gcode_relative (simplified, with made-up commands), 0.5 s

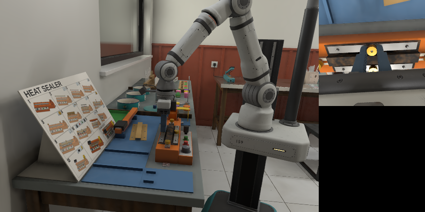R 396 -307 878, 0 0 -100, -93 -38 0, 18. Base. Camera 1154 49 1201, -86 -43 -27, -45 89 3

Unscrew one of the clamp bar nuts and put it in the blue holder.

G91 G1 X0.0 Y0.0 Z0.0 A-0.1 B0.2 C7.5 S0.0
